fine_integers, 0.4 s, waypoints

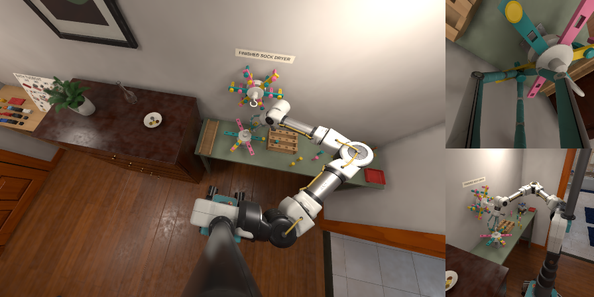R 610 -91 933, 10 34 -94, -28 91 30, 18, tips 0 -12 197, 14 9 199, -14 10 199. Base. Camera 62 4 1853, 35 8 -93, 21 -98 0
61022,-9092,93345,-3980,29266,4915,1800,0,-1230,19733,1393,921,19868,-1426,960,19885,0,0,0

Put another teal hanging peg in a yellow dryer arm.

60907,-9130,93127,-3987,29295,4923,2462,0,-1658,19796,1722,1092,19896,-1755,1128,19916,3,-17,0
